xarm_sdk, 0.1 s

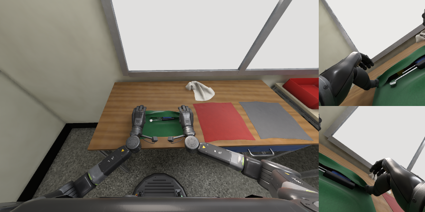R 489 -136 893, 81 3 -59, 58 3 81, 45, tips 15 17 124, 21 77 126, 4 77 125, -13 77 121, -27 79 109. L 491 96 893, 81 -5 -58, -58 3 -81, 46, tips 15 -17 124, 21 -77 125, 4 -77 125, -13 -77 121, -27 -80 109. Base. Head 0 49. Camera 72 -1 1445, 66 0 -75, 0 -100 0
right.set_servo_cartesian([489.5, -136.4, 893.2, 125.8, 0.0, 92.5])
right.set_gripper_position(400)
right.move_thumb(14.9, 16.8, 124.3)
right.move_index(21.3, 77.0, 125.6)
right.move_middle(3.8, 76.9, 125.0)
right.move_ring(-12.7, 77.4, 121.3)
right.move_little(-27.2, 79.1, 109.5)
left.set_servo_cartesian([490.6, 95.8, 893.1, -125.6, -0.4, -93.6])
left.set_gripper_position(403)
left.move_thumb(14.9, -16.6, 124.3)
left.move_index(20.9, -77.1, 125.1)
left.move_middle(4.4, -77.2, 125.4)
left.move_ring(-12.7, -77.4, 121.3)
left.move_little(-27.3, -79.7, 108.9)
base.move(0.0, 0.0, 0.0)
head.move(-0.1, 48.6)

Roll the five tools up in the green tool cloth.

right.set_servo_cartesian([489.8, -136.1, 894.1, 126.3, 0.0, 92.2])
right.move_thumb(14.6, 16.6, 123.7)
right.move_index(21.4, 76.7, 125.2)
right.move_middle(3.8, 77.1, 124.8)
right.move_ring(-12.6, 77.4, 121.2)
right.move_little(-27.1, 79.3, 109.5)
left.set_servo_cartesian([491.1, 96.2, 894.2, -126.1, -0.2, -93.6])
left.move_thumb(15.3, -16.7, 123.9)
left.move_index(21.0, -77.4, 125.1)
left.move_middle(4.4, -77.5, 125.5)
left.move_little(-27.2, -79.8, 108.8)
